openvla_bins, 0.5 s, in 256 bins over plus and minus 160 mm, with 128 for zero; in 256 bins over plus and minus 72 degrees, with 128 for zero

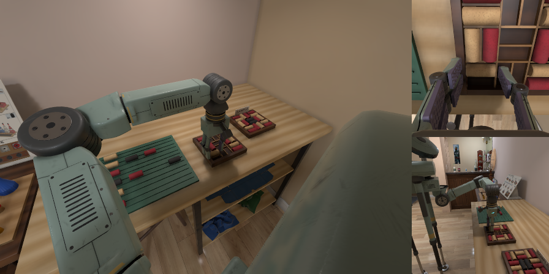R 30 48 610, 0 76 65, 87 -31 37, 52. Base. Camera 475, 0 -76 -65

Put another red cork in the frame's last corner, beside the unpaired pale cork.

93 108 114 128 128 128 116 128 128 128
